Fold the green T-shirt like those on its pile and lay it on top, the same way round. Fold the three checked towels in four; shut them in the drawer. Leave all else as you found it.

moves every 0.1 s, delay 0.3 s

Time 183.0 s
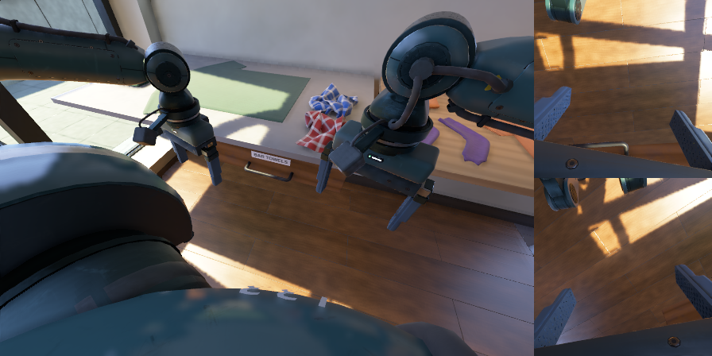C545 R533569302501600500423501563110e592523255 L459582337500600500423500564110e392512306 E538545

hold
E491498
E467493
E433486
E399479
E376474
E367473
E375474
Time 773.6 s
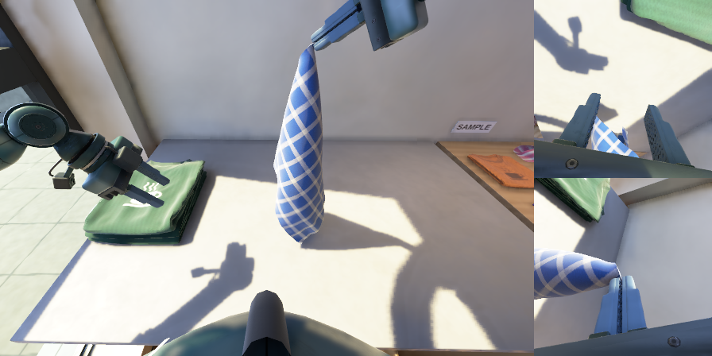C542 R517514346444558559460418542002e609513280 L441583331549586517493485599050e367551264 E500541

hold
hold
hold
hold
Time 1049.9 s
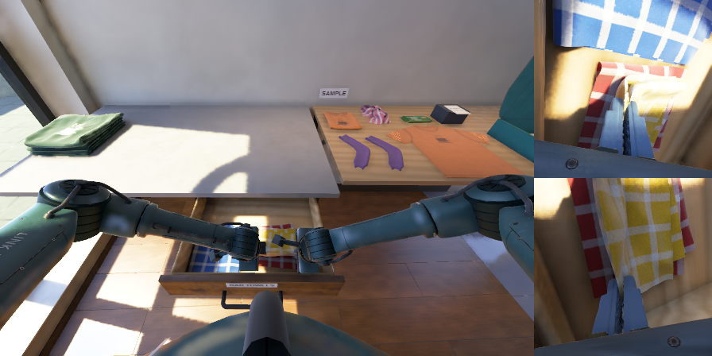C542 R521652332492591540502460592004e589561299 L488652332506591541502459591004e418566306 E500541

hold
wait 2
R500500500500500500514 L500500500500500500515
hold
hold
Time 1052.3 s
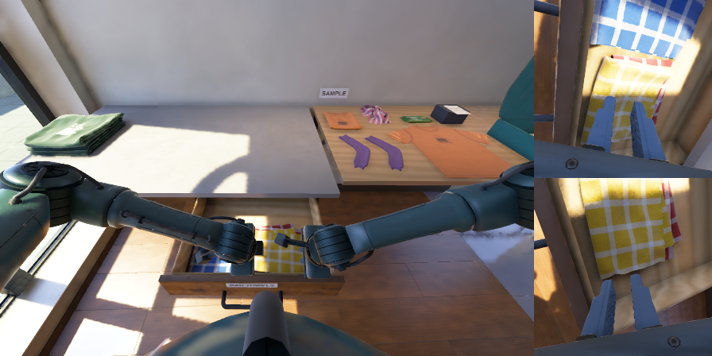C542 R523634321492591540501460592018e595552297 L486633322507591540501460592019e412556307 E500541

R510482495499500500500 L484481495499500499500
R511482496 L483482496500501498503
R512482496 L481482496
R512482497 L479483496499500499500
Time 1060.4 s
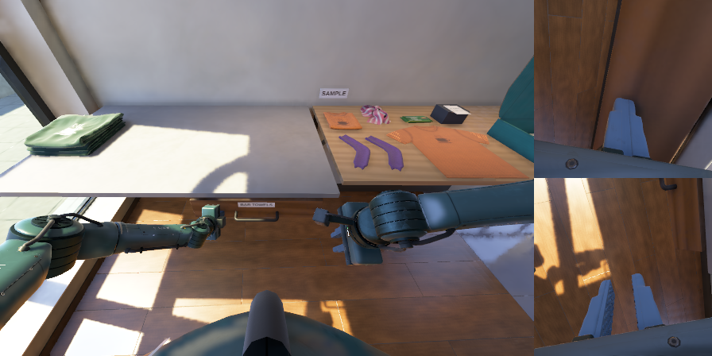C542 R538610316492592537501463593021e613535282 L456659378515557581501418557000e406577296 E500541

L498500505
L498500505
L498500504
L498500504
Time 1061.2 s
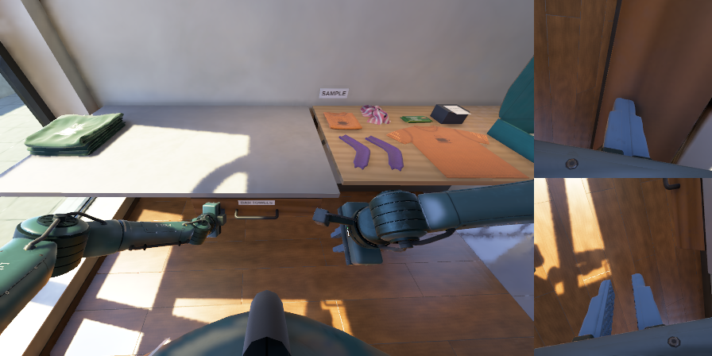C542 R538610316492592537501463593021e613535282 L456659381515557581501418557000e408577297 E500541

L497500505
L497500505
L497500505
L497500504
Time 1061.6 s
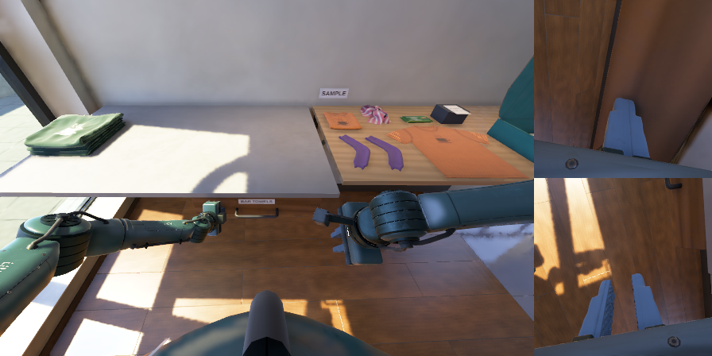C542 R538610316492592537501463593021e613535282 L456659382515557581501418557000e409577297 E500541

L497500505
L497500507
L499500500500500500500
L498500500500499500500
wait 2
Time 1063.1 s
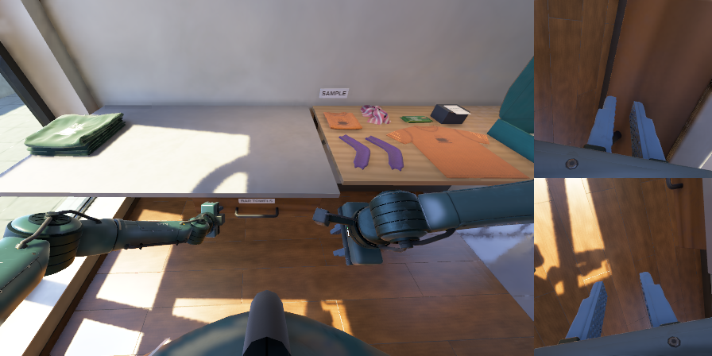C542 R538610316492592537501463593038e613535282 L455657378513559580501419559019e405575296 E500541

R500500500500500500506 L498486473494500500508e484481497
L498485473494500500500e484481496
R500500500500500500505 L498484473494500500508
L498483474494500500500
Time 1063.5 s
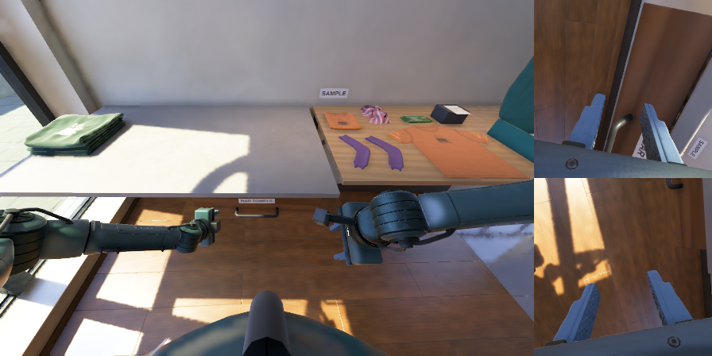C542 R538610316492592537501463593054e613535282 L454652365513564576501423564040e396569294 E500541

R500500500500500500506 L498482475493500500508
L498481476493500500500
R500500500500500500505 L498479476494500500508
L498478476494500500500
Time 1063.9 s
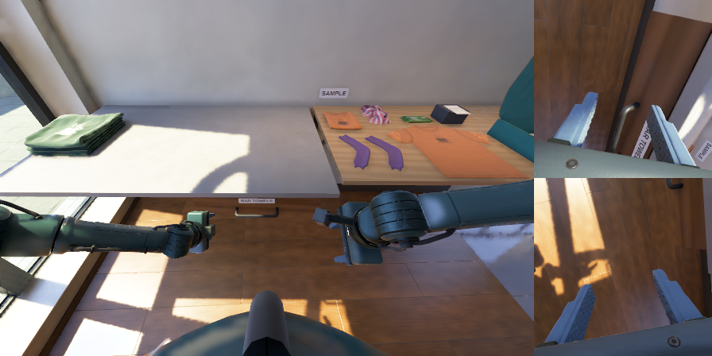C542 R538610316492592537501463593065e613535282 L452645354513570570501429570056e389562292 E500541

R500500500500500500506 L498477477494500500507
L498475478494500500500e491480493
R500500500500500500504 L499475479494500500506e490478493
L499476482494500500500
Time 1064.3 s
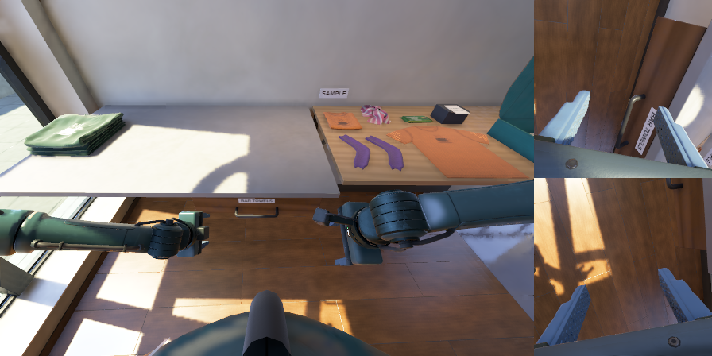C542 R538610316492592537501463593076e613535282 L451636343512576564501436577072e383555288 E500541

L499479484495500500503
L499483489496500500500
L499488492497500500500
L499494497
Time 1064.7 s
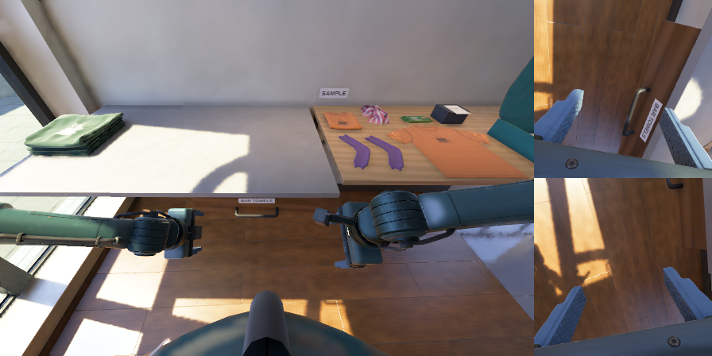C542 R538610316492592537501463593086e613535282 L450624334512582556501443582088e378545284 E500541

R500500500500500500503 L500498499
hold
hold
hold
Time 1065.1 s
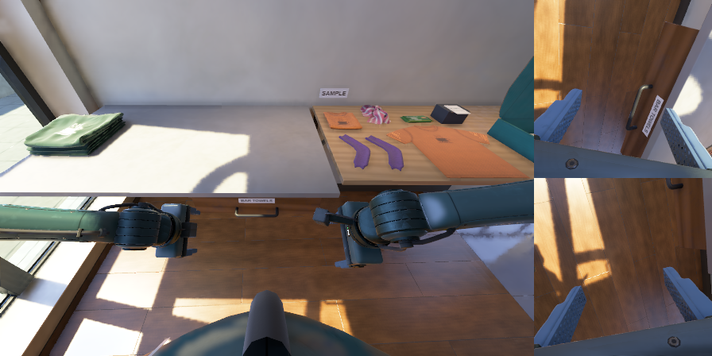C542 R538610316492592537501463593086e613535282 L449620331512584553502446584088e377543283 E500541

hold
hold
hold
hold
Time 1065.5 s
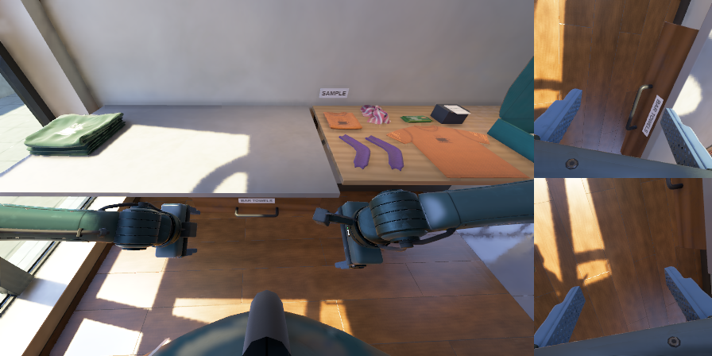C542 R538610316492592537501463593089e613535282 L450620331512584553502446584088e377543283 E500541

hold
hold
hold
hold
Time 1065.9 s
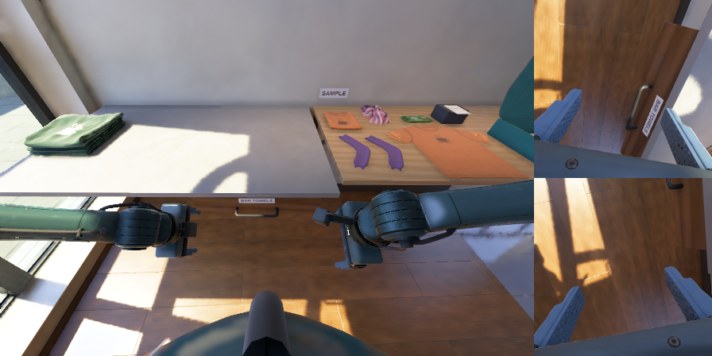C542 R538610316492592537501463593089e613535282 L450620331512584553502446584088e377543283 E500541

done
